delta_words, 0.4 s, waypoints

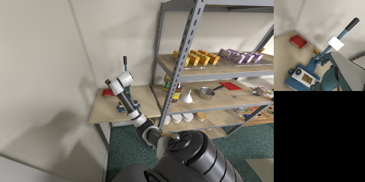R -97 451 551, -2 100 7, -16 -7 98, 66, tips 15 5 125, 23 86 125, 6 86 125, -10 40 66, -21 39 60. Base. Head -44 38. Camera 658, 1 62 78, 100 -1 0

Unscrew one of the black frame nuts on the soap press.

R left 23 down 57 away 15 tipnear 1 cw 31 close 9t500505500i500496500m500496500r500500500l500500500 B500500500
